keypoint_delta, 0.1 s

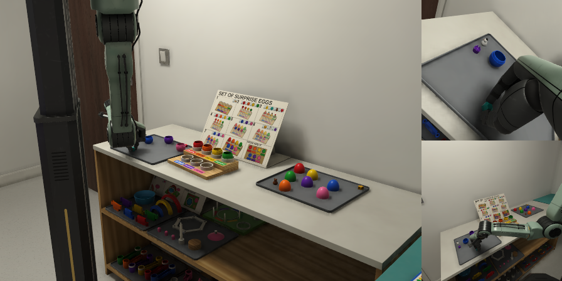R -371 679 1987, 0 100 0, 55 0 84, 5, tips 20 37 148, 22 71 150, 8 52 86, -13 48 76. Camera 1468, 0 31 95, 100 1 0

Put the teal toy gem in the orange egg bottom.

R522475494502500504497500496t501511497i502489496m500500497r500500497
